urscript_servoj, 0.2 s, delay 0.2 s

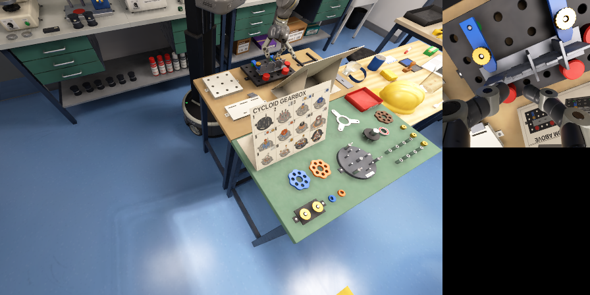R joints -4 33 -13 123 9 30 -66, 497 -55 968, 0 1 -100, 80 59 0, 17, tips 0 -21 175, 30 122 159, 0 19 178, -30 125 157. Torso joints 891. Base. Camera 852 -1098 1588, -29 45 -84, 81 59 4
servoj([-0.0741, 0.5706, -0.2284, 2.1472, 0.1638, 0.5247, -1.1585])
rq_move(227)
set_thumb([0.000, -0.021, 0.175])
set_index([0.030, 0.122, 0.159])
set_middle([0.000, 0.019, 0.178])
set_ring([-0.030, 0.125, 0.157])
set_torso([0.891])
set_base([0.000, 0.000, 0.0000])

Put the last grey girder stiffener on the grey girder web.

servoj([-0.0747, 0.5704, -0.2286, 2.1482, 0.1632, 0.5232, -1.1588])
rq_move(63)
set_thumb([0.000, -0.079, 0.181])
set_index([0.030, 0.125, 0.156])
set_middle([0.000, 0.074, 0.183])
set_base([0.000, 0.000, 0.0003])
